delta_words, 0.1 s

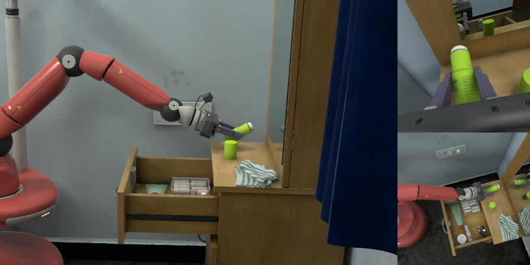R 141 544 1802, 95 32 1, 1 0 -100, 37. Camera 737, 1 29 96, 100 -3 0

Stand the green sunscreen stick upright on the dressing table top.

R left 6 up 2 near 1 cw 1 tipright 9 close 3
